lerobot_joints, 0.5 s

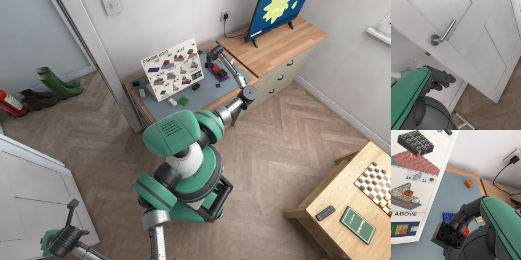R joints 97 113 -68 94 74 -73 36, 369 -697 163, 1 0 -100, 61 -79 0, 27, tips 15 26 124, 23 67 126, 6 68 125, -10 43 56, -22 42 51. L joints 95 145 -43 131 104 -83 33, 244 500 265, 0 1 -100, -77 -64 0, 96, tips 15 12 123, 21 -106 124, 4 -106 125, -13 -107 122, -28 -104 102. Torso joints 146. Base. Camera -94 210 1054, 23 -40 -88, -82 -57 4
{"right_j1.pos": 96.6, "right_j2.pos": 112.8, "right_j3.pos": -67.9, "right_j4.pos": 94.1, "right_j5.pos": 73.6, "right_j6.pos": -73.2, "right_j7.pos": 35.5, "right_grip.pos": 28, "right_thumb_x.pos": 14.8, "right_thumb_y.pos": 25.5, "right_thumb_z.pos": 124.0, "right_index_x.pos": 23.4, "right_index_y.pos": 67.5, "right_index_z.pos": 125.7, "right_middle_x.pos": 6.4, "right_middle_y.pos": 67.6, "right_middle_z.pos": 125.5, "right_ring_x.pos": -10.0, "right_ring_y.pos": 43.0, "right_ring_z.pos": 55.7, "right_little_x.pos": -22.0, "right_little_y.pos": 41.6, "right_little_z.pos": 50.6, "left_j1.pos": 94.9, "left_j2.pos": 145.0, "left_j3.pos": -42.8, "left_j4.pos": 130.9, "left_j5.pos": 104.2, "left_j6.pos": -83.0, "left_j7.pos": 33.3, "left_grip.pos": 100, "left_thumb_x.pos": 15.1, "left_thumb_y.pos": 12.0, "left_thumb_z.pos": 123.1, "left_index_x.pos": 21.1, "left_index_y.pos": -105.7, "left_index_z.pos": 124.2, "left_middle_x.pos": 4.0, "left_middle_y.pos": -106.3, "left_middle_z.pos": 125.3, "left_ring_x.pos": -12.5, "left_ring_y.pos": -106.8, "left_ring_z.pos": 121.6, "left_little_x.pos": -28.1, "left_little_y.pos": -104.4, "left_little_z.pos": 102.2, "t1.pos": 145.6, "forward.pos": 0.0, "left.pos": 0.0, "turn_left.pos": 0.0}

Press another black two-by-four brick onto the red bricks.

{"right_j1.pos": 88.6, "right_j2.pos": 95.4, "right_j3.pos": -64.2, "right_j4.pos": 65.4, "right_j5.pos": 53.1, "right_j6.pos": -85.0, "right_j7.pos": 67.4, "right_grip.pos": 13, "right_thumb_x.pos": 16.1, "right_thumb_y.pos": 37.7, "right_thumb_z.pos": 121.3, "right_index_x.pos": 22.6, "right_index_y.pos": 61.1, "right_index_z.pos": 124.3, "right_middle_x.pos": 6.2, "right_middle_y.pos": 60.9, "right_middle_z.pos": 123.4, "right_ring_x.pos": -10.1, "right_ring_y.pos": 42.4, "right_ring_z.pos": 55.8, "right_little_x.pos": -21.7, "right_little_y.pos": 41.6, "right_little_z.pos": 50.5, "left_j1.pos": 94.9, "left_j2.pos": 145.0, "left_j3.pos": -42.8, "left_j4.pos": 130.8, "left_j5.pos": 104.2, "left_j6.pos": -83.0, "left_j7.pos": 33.3, "left_grip.pos": 100, "left_thumb_x.pos": 15.1, "left_thumb_y.pos": 12.0, "left_thumb_z.pos": 123.1, "left_index_x.pos": 21.1, "left_index_y.pos": -105.7, "left_index_z.pos": 124.2, "left_middle_x.pos": 4.0, "left_middle_y.pos": -106.3, "left_middle_z.pos": 125.3, "left_ring_x.pos": -12.5, "left_ring_y.pos": -106.8, "left_ring_z.pos": 121.6, "left_little_x.pos": -28.1, "left_little_y.pos": -104.4, "left_little_z.pos": 102.2, "t1.pos": 145.5, "forward.pos": -0.1, "left.pos": -0.2, "turn_left.pos": 0.0}
